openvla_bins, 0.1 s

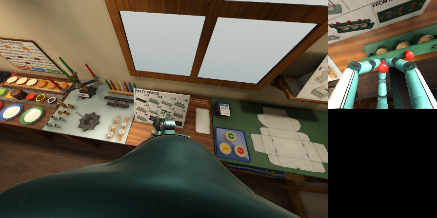R -23 149 782, -1 51 86, 56 72 -42, 16, tips 0 -14 151, 14 8 151, -16 9 151. Base. Camera 887, 0 -51 -86

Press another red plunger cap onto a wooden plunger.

128 130 131 128 128 128 2 128 128 128 128 128 128 128 128 128 128 128 128
